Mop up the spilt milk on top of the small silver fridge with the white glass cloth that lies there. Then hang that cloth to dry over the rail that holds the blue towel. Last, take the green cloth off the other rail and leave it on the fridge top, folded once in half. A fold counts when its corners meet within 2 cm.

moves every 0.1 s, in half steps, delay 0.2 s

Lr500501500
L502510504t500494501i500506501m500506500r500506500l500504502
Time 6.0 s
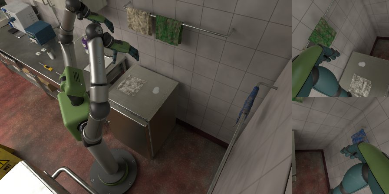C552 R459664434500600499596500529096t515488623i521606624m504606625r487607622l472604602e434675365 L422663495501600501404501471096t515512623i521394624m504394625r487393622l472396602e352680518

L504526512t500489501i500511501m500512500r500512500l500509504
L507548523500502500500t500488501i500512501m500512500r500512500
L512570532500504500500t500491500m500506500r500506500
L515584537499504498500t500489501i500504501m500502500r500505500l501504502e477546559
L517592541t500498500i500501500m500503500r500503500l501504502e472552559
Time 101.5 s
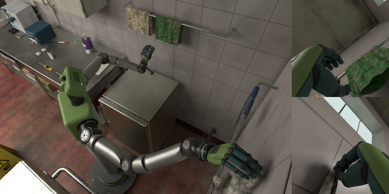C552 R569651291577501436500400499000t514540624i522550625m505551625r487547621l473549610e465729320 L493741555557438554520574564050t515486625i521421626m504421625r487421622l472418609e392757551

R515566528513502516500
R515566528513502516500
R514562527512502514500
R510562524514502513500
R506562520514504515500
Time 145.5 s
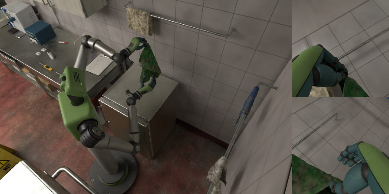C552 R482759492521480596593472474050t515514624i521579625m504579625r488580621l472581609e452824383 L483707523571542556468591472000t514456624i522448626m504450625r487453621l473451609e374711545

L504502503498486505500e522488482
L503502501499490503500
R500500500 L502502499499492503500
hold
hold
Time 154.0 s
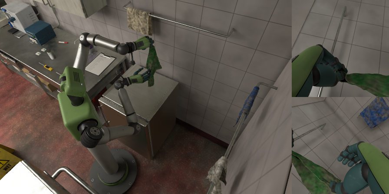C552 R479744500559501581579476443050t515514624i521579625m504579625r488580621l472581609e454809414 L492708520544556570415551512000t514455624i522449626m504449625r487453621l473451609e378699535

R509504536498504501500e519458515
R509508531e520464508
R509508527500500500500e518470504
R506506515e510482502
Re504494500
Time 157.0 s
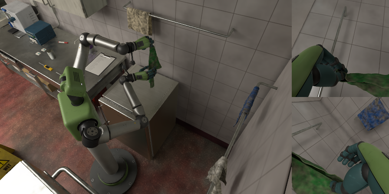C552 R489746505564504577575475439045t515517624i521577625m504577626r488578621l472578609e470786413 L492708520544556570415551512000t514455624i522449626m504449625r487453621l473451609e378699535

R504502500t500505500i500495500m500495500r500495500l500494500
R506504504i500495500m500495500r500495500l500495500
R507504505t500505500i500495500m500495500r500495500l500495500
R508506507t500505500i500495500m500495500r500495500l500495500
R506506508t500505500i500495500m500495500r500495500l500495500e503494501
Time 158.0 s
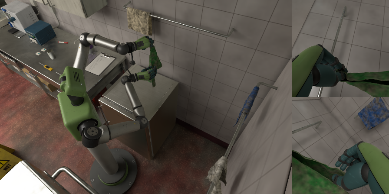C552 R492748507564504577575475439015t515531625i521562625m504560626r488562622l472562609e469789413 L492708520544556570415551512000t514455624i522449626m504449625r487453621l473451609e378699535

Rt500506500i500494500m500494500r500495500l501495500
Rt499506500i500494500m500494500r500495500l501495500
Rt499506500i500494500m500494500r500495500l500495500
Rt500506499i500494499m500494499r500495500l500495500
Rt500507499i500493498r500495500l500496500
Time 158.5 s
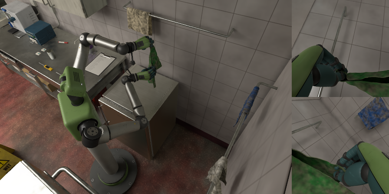C552 R493748507564504577575475439000t515539625i521554626m504551626r488555622l473554609e469789413 L492708520544556570415551512000t514455624i522449626m504449625r487453621l473451609e378699535

Ri500495499m500498499r500494500
Rt501516494i499490496m500496497
Rt503528487i498483493m501492496
Rt504538480i497479490m501489494
hold
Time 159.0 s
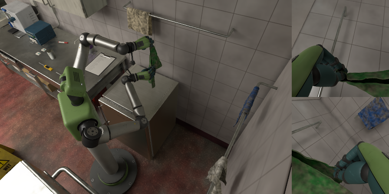C552 R493748507564504577575475439000t515539626i521551626m504548625r488547622l472549609e469789413 L492708520544556570415551512000t514455624i522449626m504449625r487453621l473451609e378699535

Rt504537481
hold
hold
hold
hold
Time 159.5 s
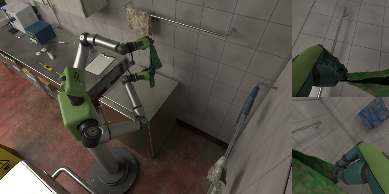C552 R493748507564504577575475439000t517541625i523551626m508548626r488547622l472549609e469789413 L492708520544556570415551512000t514455624i522449626m504449625r487453621l473451609e378699535

hold
hold
hold
hold
hold
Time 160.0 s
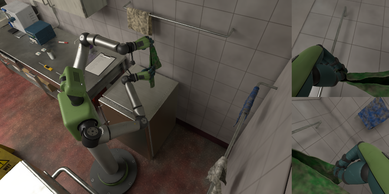C552 R493748507564504577575475439000t517542625i523551626m508548626r488547622l472549609e469789413 L492708520544556570415551512000t514455624i522449626m504449625r487453621l473451609e378699535

hold
hold
hold
hold
hold
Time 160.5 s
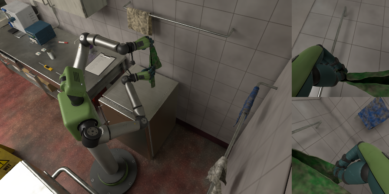C552 R493748507564504577575475439000t517542625i523551626m508548626r488547622l472549609e469789413 L492708520544556570415551512000t514455624i522449626m504449625r487453621l473451609e378699535

hold
hold
hold
hold
hold
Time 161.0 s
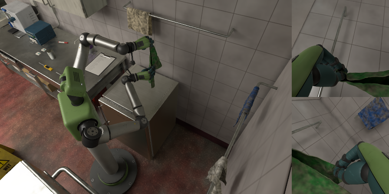C552 R493748507564504577575475439000t517542625i523551626m508548626r488547622l472549609e469789413 L492708520544556570415551512000t514455624i522449626m504449625r487453621l473451609e378699535

hold
R502500499t502533483i496481491m497491495r500501500
R504500498t500517492i498495497m496502498r499508501l498507501
R503500496t499490499i499514501m498518501r498527503l498520502
R503498496t499476500i500525499m499525500r499526500l501524501
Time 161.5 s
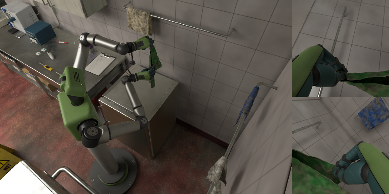C552 R493748507564504577575475439000t516542625i522551626m506548626r488547622l472549609e469789413 L492708520544556570415551512000t514455624i522449626m504449625r487453621l473451609e378699535

R504498495t500470501i499524499m500523501r501518499l501521499
Rt500480500i499516499m500514499r502507498l502510499
R504500498t500492500i499505500m500507500r501505499l501507499
R504498498t500499500
R505498497m500501500l500503499
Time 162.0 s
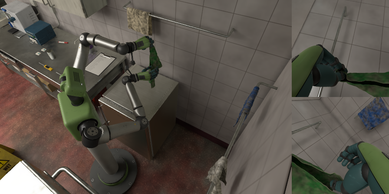C552 R494747506564504577575475439046t515516624i521578625m504576625r488574622l472576610e470789412 L492708520544556570415551512000t514455624i522449626m504449625r487453621l473451609e378699535

R503498496
R503500496
R503500496
R504498498
R504498498
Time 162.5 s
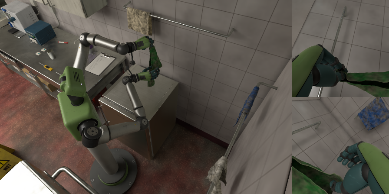C552 R495747505564504577575475439047t515516624i521577626m504577625r488577622l472580609e470789411 L492708520544556570415551512000t514455624i522449626m504449625r487453621l473451609e378699535

R504498498
R503500496
hold
hold
hold
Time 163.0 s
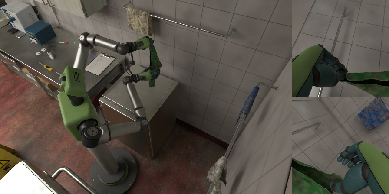C552 R496747504564504577575475439047t515516624i521577626m504577625r488577622l472580609e470789411 L492708520544556570415551512000t514455624i522449626m504449625r487453621l473451609e378699535

hold
hold
hold
hold
hold
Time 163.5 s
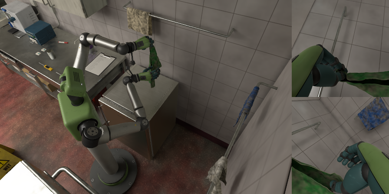C552 R496747504564504577575475439047t515516624i521577626m504577625r488577622l472580609e470789410 L492708520544556570415551512000t514455624i522449626m504449625r487453621l473451609e378699535

R507500514
R512502528
R514504531e496486518
R512504528e503478514
R508502516e504482507
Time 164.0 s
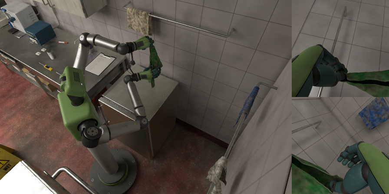C552 R497747508564504577575475439047t515516624i521577626m504577625r488577622l472580609e470788412 L492708520544556570415551512000t514455624i522449626m504449625r487453621l473451609e378699535

hold
R500500500500500500500
hold
hold
hold
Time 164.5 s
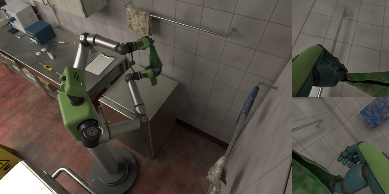C552 R499747511564504577575475439047t515516624i521577626m504577625r488577622l472580609e470785414 L492708520544556570415551512000t514455624i522449626m504449625r487453621l473451609e378699535

hold
hold
hold
hold
hold
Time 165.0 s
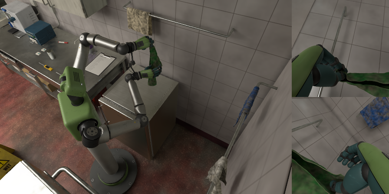C552 R499747511564504577575475439047t515516624i521577626m504577625r488577622l472580609e470785414 L492708520544556570415551512000t514455624i522449626m504449625r487453621l473451609e378699535

hold
hold
R498500501t500506500i500494500m500495500r500495500l500494500e503494501
R496500502e504488500
Ri500494500m500495500r500495500l500494500e503490501
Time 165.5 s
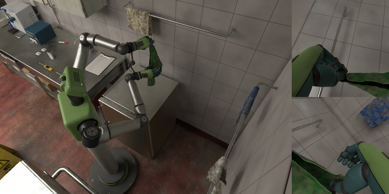C552 R499747511564504577575475439046t515516624i521577626m504577625r488577622l472580609e470785414 L492708520544556570415551512000t514455624i522449626m504449625r487453621l473451609e378699535

R498500501t500505500i500494500m500495500r500495500l500494500
R497502504i500494500m500495500r500495500l500495500e503492501
Rt500504500i500494500m500495500r500495500l500495500e505486502
R496500502t500505500i500494500m500495500r500495500l500495500
Rt499505500i500494500m500495500r500495500l500495500
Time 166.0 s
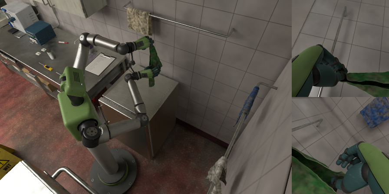C552 R498748512564504577575475439029t515524625i521567626m504569625r488569622l472570609e471783414 L492708520544556570415551512000t514455624i522449626m504449625r487453621l473451609e378699535

R496502502t499505500i500494500m500495500r500495500l500495500
R497502504t500505500i500494500m500495500r500495500l500495500
R497500504t500505500i500494500m500495500r500495500l500495500e502492504
R497500504t500505500i500493500m500495500r500495500l500495500e505484502
R496500502t500505500i500493500m500495500r500495500l501495500e505482502
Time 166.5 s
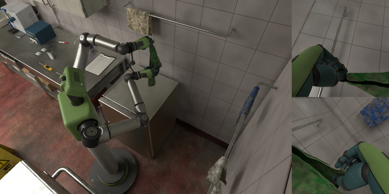C552 R497748512564504577575475439014t515531625i521558626m504561625r488561622l472562609e471782415 L492708520544556570415551512000t514455624i522449626m504449625r487453621l473451609e378699535

Rt500505500i500493499m500495500r500495500l501495500e504486500
R496502502t500506500i500493498m500494500r500495500l500495500
Rt500506500m500494500r500495500l500495500
Rt500507500m500494500r500495500l500495500
Rt500509499i500497499m500494500r500495500l500495500
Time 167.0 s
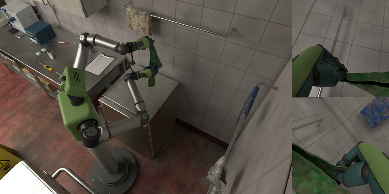C552 R496748513564504577575475439000t515537625i521550625m504552626r488553622l472554609e472778415 L492708520544556570415551512000t514455624i522449626m504449625r487453621l473451609e378699535

Rt500507499i500498500m500498500r500496500
Rt502517494i499491497m500496498
Rt503530487i498483493m501492495
Rt505539480i497479490m501489493
hold
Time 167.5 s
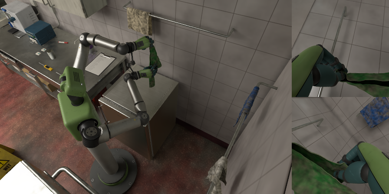C552 R496748513564504577575475439000t514540626i521550625m504549626r488547622l472549609e472778415 L492708520544556570415551512000t514455624i522449626m504449625r487453621l473451609e378699535

hold
Rt505537481
hold
hold
hold
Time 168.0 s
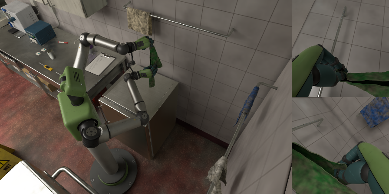C552 R496748513564504577575475439000t515541625i521550625m506550626r488547622l472549609e472778415 L492708520544556570415551512000t514455624i522449626m504449625r487453621l473451609e378699535

hold
hold
hold
R502500499497498495500 L496506502500502496500
R503500496493494490500e505510484 L488510504498502492500e484506513
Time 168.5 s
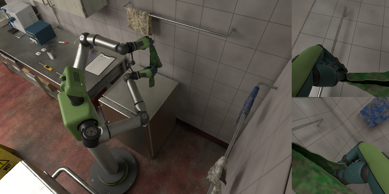C552 R496748513564504577575475439000t515541625i521550625m506550626r488547622l472549609e472778415 L492708520544556570415551512000t514455624i522449626m504449625r487453621l473451609e378699535

R505500493487490484500e510518470 L480518508494502488500e475514522
R508502489485488479500 L475522508492504484500
R510502488483486475500 L472528512491504482500
R510500488479484473500 L471528513490504480500
R510500488479484473500 L471526513492504480500
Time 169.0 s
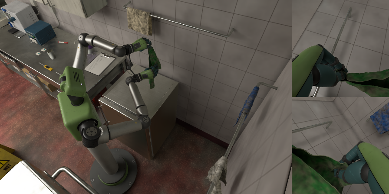C552 R497748511558504581575459448000t515541625i521550625m506550626r488547622l472549609e475781409 L488712521552554566422561512000t514456624i522449626m504450625r487453621l473451609e373702540

R510500488480484474500 L471528513492504480500
R510500488480484474500e524474442 L471528513489504479500
R509500486479484473500e523470443 L470530511489504479500
R507500487479484473500e518472448 L470532511492504480500
R504500491480486474500e516472452 L470536511493502477500
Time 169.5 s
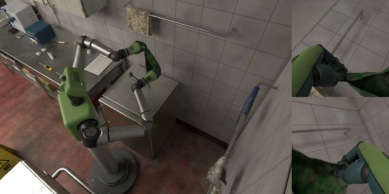C552 R499749509547507588567432469000t514541625i521549625m506550626r488547622l472549609e482776394 L480719525565548559436576508000t514455624i522449626m504450625r487453621l473451609e365714550

R500500491479486473500 L469544509493498474500
R497500490477488473500 L469550509493494474500e493544517
R493502490478490475500 L471554508495492473500e500542513
R487502493478492475500 L470556507497490472500e511542512
R487502496478494475500 L470556507498490474500e521542510
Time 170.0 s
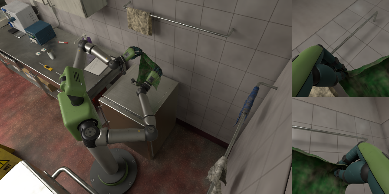C552 R499749506539514591549413493000t514542625i521549625m506550626r488547622l472549609e486768381 L472730527574535557455590502000t514455624i522449626m504450625r487453621l473451609e359727556

R486502494481494476500 L471556504498488474500e526542507
R482504496482494478500 L472554503498488474500e531540504
R482508496481496481500 L473554505497490477500e529538503
R479514499478496484500 L471548508495492482500
R476520501480496488500 L471542508493494486500
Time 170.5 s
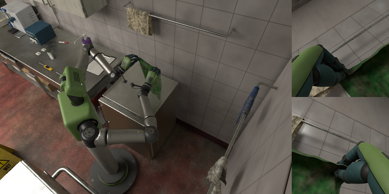C552 R494751505538523590528405512000t514542625i521549625m506550626r488547622l472549609e487761375 L464745529575518563479598497000t514455624i522449626m504450625r487453621l473451609e365739558

R474526502481498489500 L471538510491496491500t505468483e490544507
R472530503480498492500 L471532510488496495500
R475526504484500495500 L474524511490498498500
R483524502487500497500 L480518510493500499500
R492514502492500497500 L488510508
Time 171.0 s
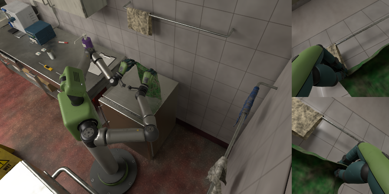C552 R487757505538535586517406530000t514542625i521549625m506550626r488547622l472549609e487755374 L456756531575516564490599488000t514455624i523449626m504450625r487453621l473451609e365749560

hold
hold
hold
hold
hold
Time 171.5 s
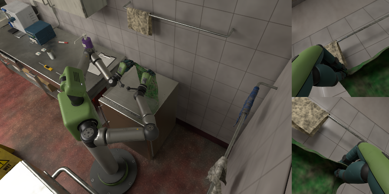C552 R485760506539538584516408535000t514542625i521550625m506550626r488547622l472549609e487753375 L454758531575517564490598486000t514455624i523449626m504450625r487453621l473451609e362751560

hold
hold
hold
hold
hold
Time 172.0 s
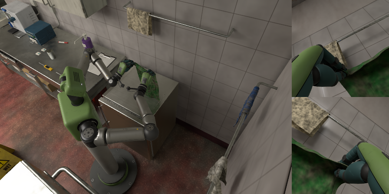C552 R485760506539538584516408535000t514542625i521550625m506550626r488547622l472549609e487753375 L454758532575517564490598485000t514455624i523449626m504450625r487453621l473451609e362751560

hold
hold
hold
hold
hold
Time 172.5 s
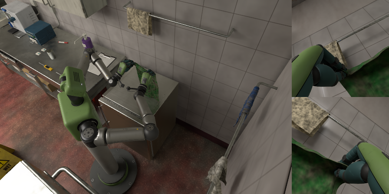C552 R485760506539538584516408535000t514542625i521550625m506550626r488547622l472549609e487753375 L454758531575517564490598485000t514455624i523448626m504450625r487453621l473451609e362751560

hold
hold
hold
hold
hold
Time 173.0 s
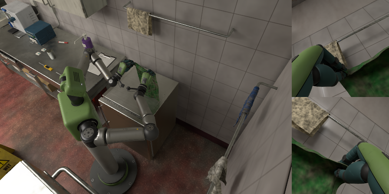C552 R485760506539538584516408535000t514542625i521550625m506550626r488547622l472549609e487753375 L454758531575517564490598485000t514455624i523448626m504450625r487453621l473451609e362751560

hold
hold
hold
hold
hold
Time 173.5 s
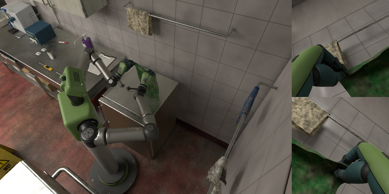C552 R485760506539538584516408535000t514542625i521550625m506550626r488547622l472549609e487753375 L454758531575517564490598485000t514455624i523448626m504450625r487453621l473451609e362751560

hold
hold
hold
hold
hold
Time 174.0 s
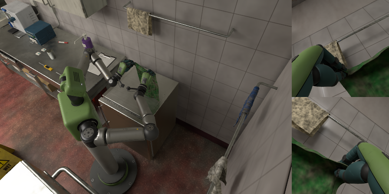C552 R485760506539538584516408535000t514542625i521550625m506550626r488547622l472549609e487753375 L454758531575517564490598485000t514455624i523448626m504450625r487453621l473451609e362751560

hold
hold
hold
hold
hold
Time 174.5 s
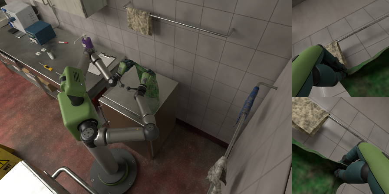C552 R485760506539538584516408535000t514542625i521550625m506550626r488547622l472549609e487753375 L454758532575517564490598485000t514455624i523448626m504450626r487453621l473451609e362751560

hold
hold
hold
hold
hold
